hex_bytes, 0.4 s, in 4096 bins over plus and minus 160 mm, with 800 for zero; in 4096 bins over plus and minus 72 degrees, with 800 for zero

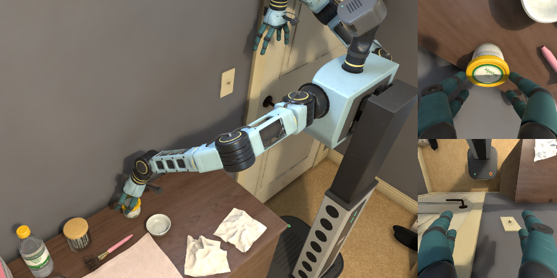R 253 573 1173, 0 100 0, -75 0 -66, 112, tips 19 -66 131, 19 66 131, -19 66 131, -19 -66 131. L -249 986 770, -44 90 4, -8 0 -100, 68, tips 18 42 131, 19 -42 131, -19 -42 131, -19 41 131. Camera 1051, 3 67 75, 100 -5 0

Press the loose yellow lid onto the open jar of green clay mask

8007FF8008008008000008008008008008008008008008008008008008007FF8008008008006008008387FF8007A78018008238008007D1800
